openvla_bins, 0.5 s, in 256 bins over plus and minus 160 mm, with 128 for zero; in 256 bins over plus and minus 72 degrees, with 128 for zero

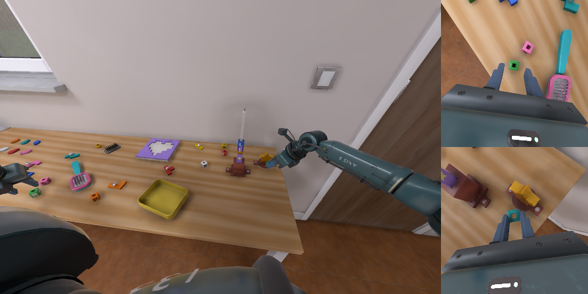R 221 73 636, -34 44 83, 74 -41 52, 23. L -706 144 528, -29 49 82, 77 -39 50, 42. Base. Head 16 38. Camera 497, 0 -79 -61

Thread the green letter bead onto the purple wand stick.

100 75 65 128 146 142 45 128 128 128 128 128 128 98 128 128 128 128 128
